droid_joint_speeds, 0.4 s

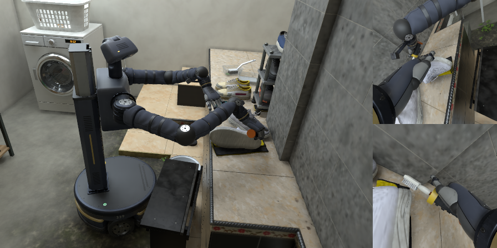R joints 85 48 -73 76 40 -84 59, 693 -422 775, 8 -18 -98, 79 -58 17, 0, tips 66 96 78, 21 45 89, 5 40 84, -11 39 79, -29 45 71. L joints 84 2 -62 76 79 -71 -4, 534 -172 821, 3 -13 -99, -27 95 -13, 28, tips 55 -104 75, 26 -141 100, 5 -154 102, -17 -142 102, -40 -123 85. Torso joints 400. Base. Camera -10 -1408 1564, 27 81 -53, 96 -28 6

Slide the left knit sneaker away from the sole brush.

[0.00, 0.00, 0.00, 0.00, 0.00, 0.00, 0.00, 1.00, 0.000, 0.000, 0.000, 0.000, 0.000, 0.000, 0.000, 0.000, 0.000, 0.000, 0.000, 0.000, 0.000, 0.000, 0.000, -0.07, -0.11, -0.30, -0.19, 0.02, 0.34, -0.11, 0.71, 0.000, 0.000, 0.000, 0.000, 0.000, 0.000, 0.000, 0.000, 0.000, 0.000, 0.000, 0.000, 0.000, 0.000, 0.000, 0.001, 0.000, 0.000, 0.000]
